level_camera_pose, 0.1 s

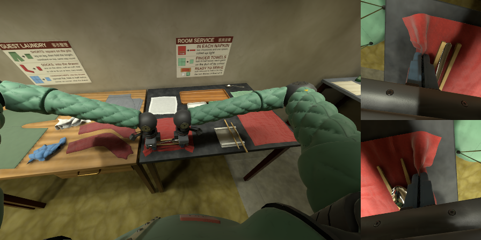R 12 604 376, 0 100 -3, 10 -3 -99, 2. L -146 603 359, 1 100 -3, -11 3 99, 2. Base. Head -7 46. Camera 1430, 0 72 69, 100 0 0
R503651344500600497510497401002 L463651340501600497489503599002 B500500500 E500500

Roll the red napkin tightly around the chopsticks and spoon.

R503649345501600493511493401000 L463649341501600494489506599000
